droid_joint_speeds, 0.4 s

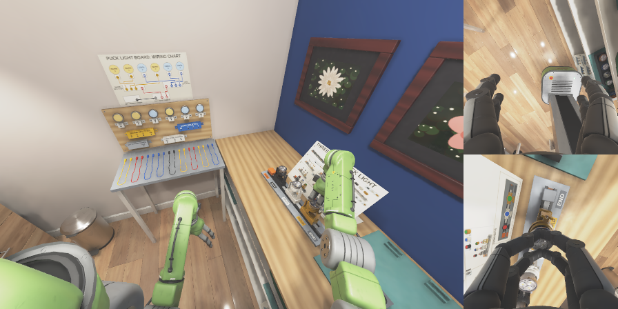R joints 8 31 36 44 123 144 -25, 632 -278 169, 1 0 -100, -76 65 -1, 0, tips 18 -5 145, 18 5 146, -18 7 145, -18 -3 145. L joints 8 -27 49 94 67 -156 148, 391 243 78, 0 0 -100, 0 -100 0, 126, tips 18 74 147, 18 -74 147, -18 -74 147, -18 74 147. Torso joints 775. Base. Camera 118 18 795, 77 17 -62, 22 -98 0

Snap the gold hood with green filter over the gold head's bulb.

[0.00, 0.00, 0.08, -0.04, -0.06, 0.08, -0.06, 0.58, -0.001, -0.086, 0.019, 0.000, 0.108, 0.032, 0.000, 0.102, 0.031, 0.000, -0.108, 0.032, 0.00, 0.00, 0.00, 0.00, 0.00, 0.00, 0.00, 0.00, 0.000, 0.000, 0.000, 0.000, 0.000, 0.000, 0.000, 0.000, 0.000, 0.000, 0.000, 0.000, 0.000, 0.000, 0.000, 0.000]
